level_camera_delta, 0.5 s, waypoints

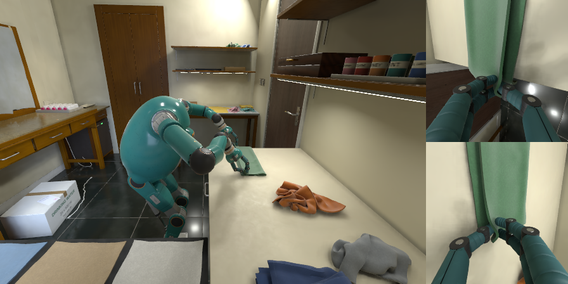R 183 516 935, 60 79 11, 80 -60 3, 0, tips 0 -10 147, 12 5 147, -12 5 148. L 171 517 1329, 61 79 -7, -79 61 -2, 0, tips 0 6 147, 12 -7 148, -12 -4 147. Base. Camera 1347, 0 36 93, 100 -1 0

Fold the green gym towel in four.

R501500501499500499500t500532481i500478487m500475486 L500500500t500484491i500514494m500512494
